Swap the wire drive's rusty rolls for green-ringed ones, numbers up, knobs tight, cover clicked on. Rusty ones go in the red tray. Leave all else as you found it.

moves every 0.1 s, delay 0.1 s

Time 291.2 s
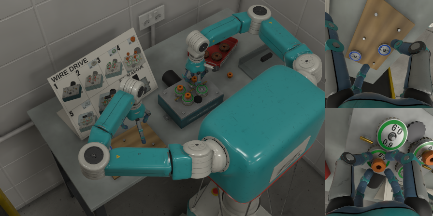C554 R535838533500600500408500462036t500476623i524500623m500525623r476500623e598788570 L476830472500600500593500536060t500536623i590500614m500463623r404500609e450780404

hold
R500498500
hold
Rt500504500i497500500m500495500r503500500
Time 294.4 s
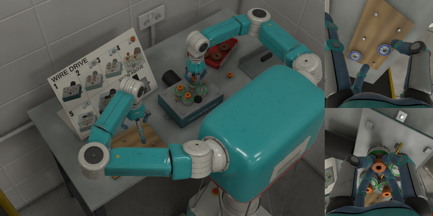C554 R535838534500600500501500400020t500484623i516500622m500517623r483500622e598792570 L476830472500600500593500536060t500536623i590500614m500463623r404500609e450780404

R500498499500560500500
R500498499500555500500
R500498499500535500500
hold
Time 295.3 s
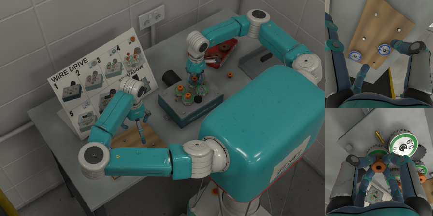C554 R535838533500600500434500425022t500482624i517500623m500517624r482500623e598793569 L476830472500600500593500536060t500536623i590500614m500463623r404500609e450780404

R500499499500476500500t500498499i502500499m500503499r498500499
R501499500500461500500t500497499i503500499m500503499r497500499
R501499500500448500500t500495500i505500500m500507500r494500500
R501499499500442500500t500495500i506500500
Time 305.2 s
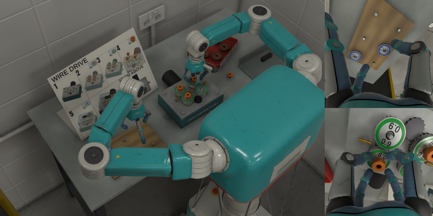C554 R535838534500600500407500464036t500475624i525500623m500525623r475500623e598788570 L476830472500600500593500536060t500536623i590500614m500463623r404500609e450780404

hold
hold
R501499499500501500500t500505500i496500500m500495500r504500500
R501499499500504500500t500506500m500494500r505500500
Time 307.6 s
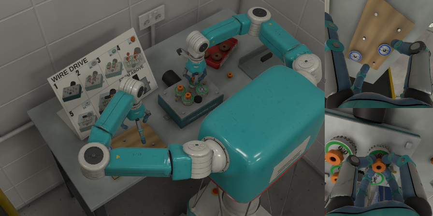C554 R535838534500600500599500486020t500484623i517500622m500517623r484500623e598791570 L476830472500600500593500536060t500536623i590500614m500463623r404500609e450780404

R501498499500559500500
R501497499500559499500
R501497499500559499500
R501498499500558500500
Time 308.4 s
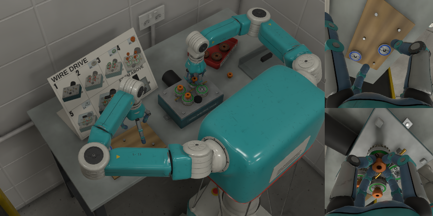C554 R535838534500600500555500417020t500484623i517500622m500517623r484500623e598791570 L476830472500600500593500536060t500536623i590500614m500463623r404500609e450780404

hold
Rt500515492i480500490m500478488r521500488
R501497499t500504498i495500498m500494498r505500498
R501496499t500499500i501500500m500501500r499500500
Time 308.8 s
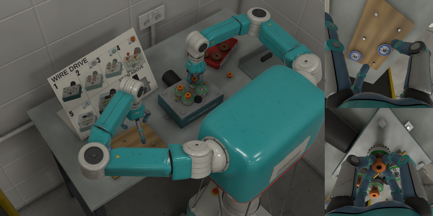C554 R535838534500600500555500417021t500483623i518500623m500517623r483500623e598791570 L476830472500600500593500536060t500536623i590500614m500463623r404500609e450780404

R501495499t500498500i502500500m500502500r498500500
R501495499t500497499i503500499m500503499r497500499
R501494499t500495499i505500499m500505499r496500499
R502485500t500494500i506500500m500506500r494500500
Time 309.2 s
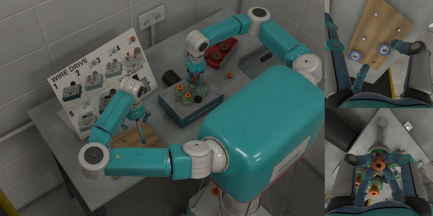C554 R535837533500600500556500417028t500479623i521500622m500521623r480500622e598790570 L476830472500600500593500536060t500536623i590500614m500463623r404500609e450780404

R506477503500497500500t500496500i504500501
R521482512500484500500
R535491522500469500500m500501500
R543497527500459501500
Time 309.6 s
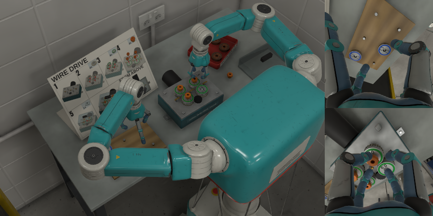C554 R543830539500600500573500432037t500475623i525500623m500525623r475500623e606787573 L476830472500600500593500536060t500536623i590500614m500463623r404500609e450780404

R544499527500454500500
R543500527500452500500
R542502527500451500500
R541508526500451500500
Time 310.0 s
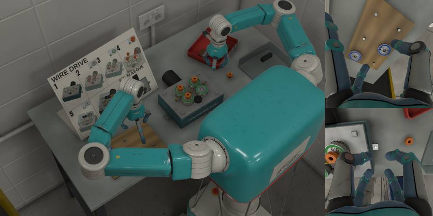C554 R562831550500600499600500495037t500475623i525500623m500525623r475500623e629787578 L476830472500600500593500536060t500536623i590500614m500463623r404500609e450780404

R539516524501451500500
R534527521501451500500
R526535516500451500500
R516537510500451500500
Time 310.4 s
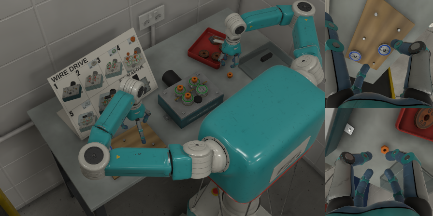C554 R576842559500600499579501562037t500475623i525500623m500525623r475500623e647791577 L476830472500600500593500536060t500536623i590500614m500463623r404500609e450780404

R508535505501452500500
R503526502501457500500
R502517501500463500500
R501508500500478500500
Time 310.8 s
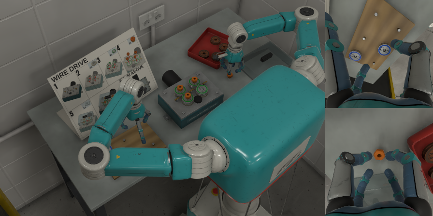C554 R578854561500600499526501596037t500475623i525500623m500525623r475500623e649796576 L476830472500600500593500536060t500536623i590500614m500463623r404500609e450780404

hold
R500499499500499500500
hold
R500499500
R500505500
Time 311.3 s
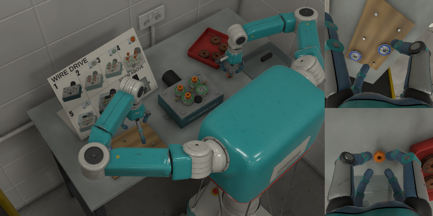C554 R578855561500600499519501598037t500475623i525500623m500525623r475500623e649797576 L476830472500600500593500536060t500536623i590500614m500463623r404500609e450780404

R500513499
R500517499
R500515500
R501509500
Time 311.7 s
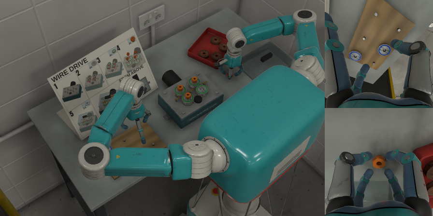C554 R578862561500600499520501598037t500475623i525500623m500525623r475500623e649800576 L476830472500600500593500536060t500536623i590500614m500463623r404500609e450780404

hold
R500499499
hold
Rt500504500i496500500m500496500r504500500
R500498500500499500500m500495500r505500500
R500498500500498500500t500504500i495500500m500495500
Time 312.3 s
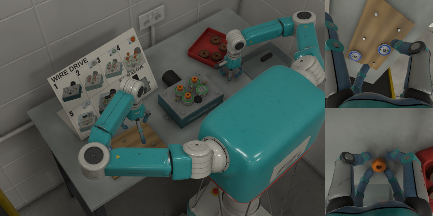C554 R578863561500600499519501598033t500477623i523500623m500523623r476500623e649801575 L476830472500600500593500536060t500536623i590500614m500463623r404500609e450780404

Rt500504500i495500500m500495500r505500500
R501499499501498500500t500504500i495500500m500495500r505500500
Rt500504500i495500500m500495500r505500500
R501499499500498500500t500501500i498500499m500497499r502500499
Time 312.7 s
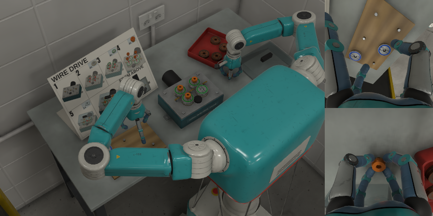C554 R578863561500600500516500599024t500481623i519500623m500519624r481500623e649801576 L476830472500600500593500536060t500536623i590500614m500463623r404500609e450780404

R501499500500498500500t500508496i488500494m500487493r512500494
R500497500500498500500t500515492i478500487m500477486r522500487
R500485499500495500500t500519488i472500482m500472481r528500482
R500470499500490500500i474500483m500473483r527500483e499482502
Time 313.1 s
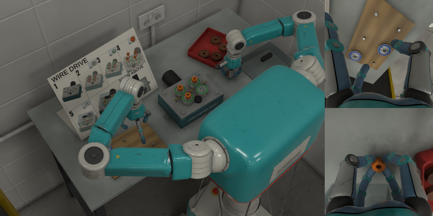C554 R578862561500600500513500599021t500483623i517500622m500517622r483500622e649799576 L476830472500600500593500536060t500536623i590500614m500463623r404500609e450780404

R499457497500476500500t500518490e498474503
R496449494500462500500i474500484r526500484
R489449486500455500500
R482453479500454500500
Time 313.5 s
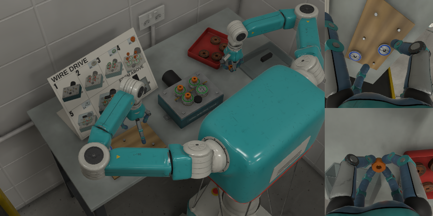C554 R577843559500600500472500596020t500483622i517500622m500516622r483500622e646789577 L476830472500600500593500536060t500536623i590500614m500463623r404500609e450780404

R475464472500455500500
R470474466500455499500
R466484461500454499500
R464492460500454500500
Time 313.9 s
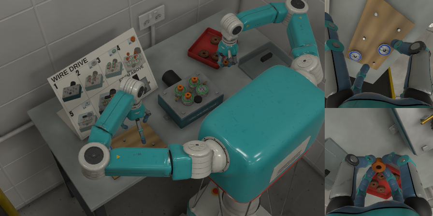C554 R565830547501600500418500557020t500483622i517500622m500516622r483500622e626786578 L476830472500600500593500536060t500536623i590500614m500463623r404500609e450780404

R463497459499455500500
R464499460500455500500
R468501463500454501500
R474504469500455501500
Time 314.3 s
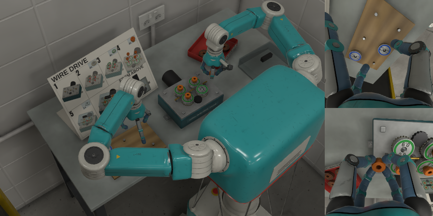C554 R549829530501600500400501493020t500483622i517500622m500516622r483500622e604788572 L476830472500600500593500536060t500536623i590500614m500463623r404500609e450780404

R484509481500459500500
R493511492500466500500
R499508498500479501500
hold
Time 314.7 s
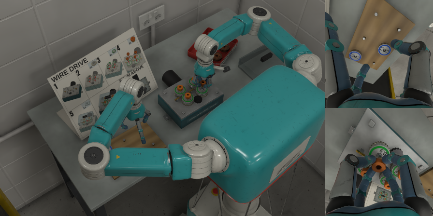C554 R543833523501600500419501442020t500483622i517500622m500516622r483500622e598790569 L476830472500600500593500536060t500536623i590500614m500463623r404500609e450780404

R501499499
R500498499
hold
R500501500500502500500
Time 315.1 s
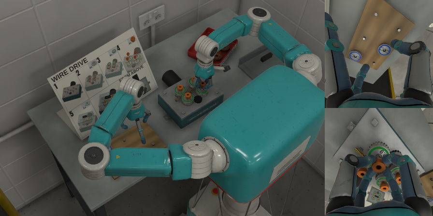C554 R543834523500600500420500440020t500483622i517500622m500516622r483500622e598790570 L476830472500600500593500536060t500536623i590500614m500463623r404500609e450780404

R500504499500505500500
R500504499500513500500
R500503499500520500500
R500503500500527500500
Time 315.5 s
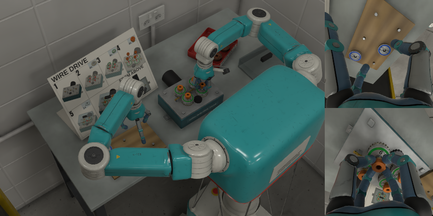C554 R543836523500600500411500454020t500483622i517500622m500516622r483500622e598792569 L476830472500600500593500536060t500536623i590500614m500463623r404500609e450780404

R501504500500532500500
R501505499500537500500
R500504499500542500500
R500501499500550500500
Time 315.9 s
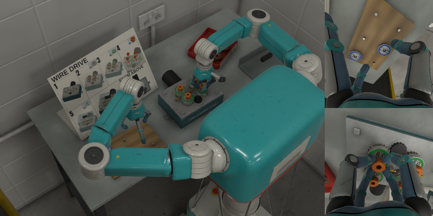C554 R543837523500600500400500507020t500483622i517500622m500516622r483500622e598793569 L476830472500600500593500536060t500536623i590500614m500463623r404500609e450780404

R500500500500555500500
R500500500499557500500
R500500499500558500500
R500500499500558500500
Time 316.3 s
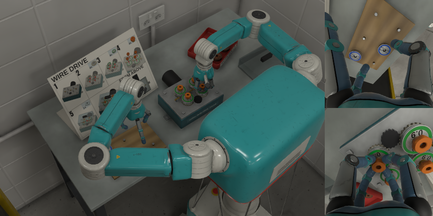C554 R543837523500600500438500579020t500483622i517500622m500516622r483500622e598794569 L476830472500600500593500536060t500536623i590500614m500463623r404500609e450780404

R500500499500557500500
R500500499500558500500
R500500499500558500500
R500500499500558500500e501497501
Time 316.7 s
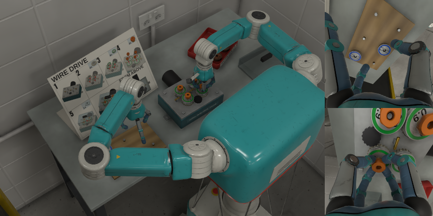C554 R543837523501600500518500598020t500483622i517500622m500516622r483500622e598794569 L476830472500600500593500536060t500536623i590500614m500463623r404500609e450780404

R500500499500559501500e502489502
R500500499500558500500
R500500499500558500500
R500500499500558500500
